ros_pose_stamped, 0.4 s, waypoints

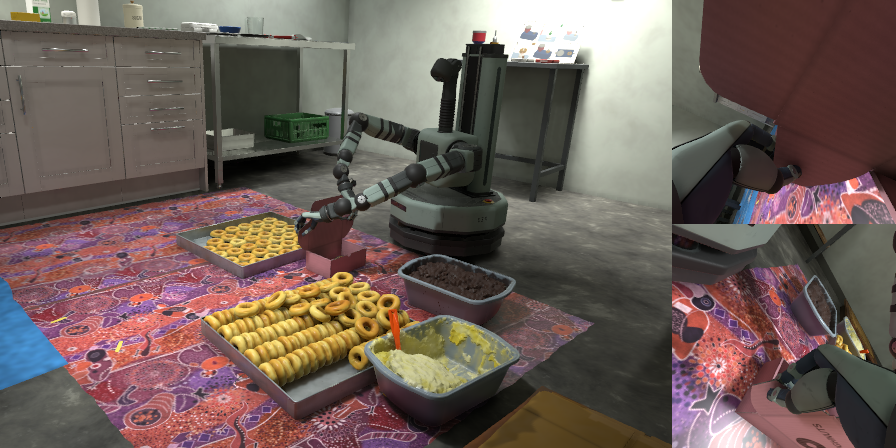R 485 8 169, 10 -3 -99, -29 96 -6, 0, tips 12 33 104, 18 42 105, 3 45 104, -10 46 102. L 748 133 170, 42 -16 -89, -60 69 -40, 0, tips 13 -32 104, 18 -41 104, 3 -45 105, -11 -49 102. Base. Camera 1368 1926 834, -37 -87 -31, -92 38 4
right_pose: {position: {x: 0.4847, y: 0.0078, z: 0.1689}, orientation: {x: -0.148, y: 0.987, z: -0.023, w: 0.050}}
right_gripper: {position: 0.0000}
right_thumb: {thumb_x: 0.0124, thumb_y: 0.0332, thumb_z: 0.1045}
right_index: {index_x: 0.0178, index_y: 0.0421, index_z: 0.1054}
right_middle: {middle_x: 0.0032, middle_y: 0.0450, middle_z: 0.1043}
right_ring: {ring_x: -0.0101, ring_y: 0.0463, ring_z: 0.1020}
left_pose: {position: {x: 0.7482, y: 0.1325, z: 0.1698}, orientation: {x: -0.363, y: 0.903, z: -0.155, w: 0.171}}
left_gripper: {position: 0.0000}
left_thumb: {thumb_x: 0.0126, thumb_y: -0.0316, thumb_z: 0.1039}
left_index: {index_x: 0.0180, index_y: -0.0412, index_z: 0.1041}
left_middle: {middle_x: 0.0030, middle_y: -0.0447, middle_z: 0.1050}
left_ring: {ring_x: -0.0109, ring_y: -0.0494, ring_z: 0.1018}
base: {forward: 0.0000, left: 0.0000, turn_left: 0.000}

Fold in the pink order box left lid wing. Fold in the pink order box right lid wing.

right_pose: {position: {x: 0.4796, y: 0.0243, z: 0.1683}, orientation: {x: -0.042, y: 0.997, z: -0.019, w: 0.056}}
right_thumb: {thumb_x: 0.0145, thumb_y: 0.0489, thumb_z: 0.0981}
right_index: {index_x: 0.0166, index_y: 0.0364, index_z: 0.1025}
right_middle: {middle_x: 0.0035, middle_y: 0.0426, middle_z: 0.1030}
right_ring: {ring_x: -0.0100, ring_y: 0.0446, ring_z: 0.1013}
left_pose: {position: {x: 0.7394, y: 0.1457, z: 0.1703}, orientation: {x: -0.448, y: 0.867, z: -0.170, w: 0.136}}
left_thumb: {thumb_x: 0.0144, thumb_y: -0.0435, thumb_z: 0.0998}
left_index: {index_x: 0.0172, index_y: -0.0357, index_z: 0.1015}
left_middle: {middle_x: 0.0034, middle_y: -0.0406, middle_z: 0.1032}
left_ring: {ring_x: -0.0105, ring_y: -0.0479, ring_z: 0.1017}
